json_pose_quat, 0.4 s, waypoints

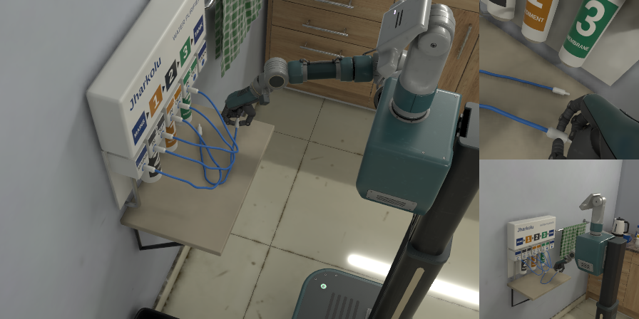R 509 -259 27, -4 21 -98, 99 17 0, 1, tips 18 34 105, 20 57 107, 7 44 67, -10 40 59, -21 40 53. Camera 102 869 1436, 20 -57 -80, -94 -34 1
{"arm": {"position": [0.509, -0.259, 0.027], "rotation": [0.083, -0.641, -0.760, -0.069], "gripper": 0.001, "thumb": [0.018, 0.034, 0.105], "index": [0.020, 0.057, 0.107], "middle": [0.007, 0.044, 0.067], "ring": [-0.010, 0.040, 0.059], "little": [-0.021, 0.040, 0.053]}}

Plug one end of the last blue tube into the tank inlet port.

{"arm": {"position": [0.497, -0.262, 0.054], "rotation": [0.088, -0.677, -0.727, -0.072], "gripper": 0.000, "thumb": [0.019, 0.042, 0.102], "index": [0.021, 0.049, 0.103], "middle": [0.007, 0.044, 0.063], "ring": [-0.010, 0.041, 0.057], "little": [-0.021, 0.041, 0.051]}}
